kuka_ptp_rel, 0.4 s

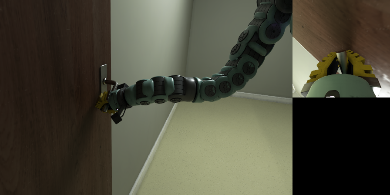R joints -63 9 -10 16 -66 -16 106, 502 469 948, 74 51 -44, -7 72 69, 0. Torso joints 697. Camera -204 687 1251, 82 -46 -34, -47 -88 5

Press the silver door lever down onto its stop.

PTP_REL {A1 -7.01, A2 -3.58, A3 -3.61, A4 4.64, A5 -4.51, A6 -1.73, A7 4.82}
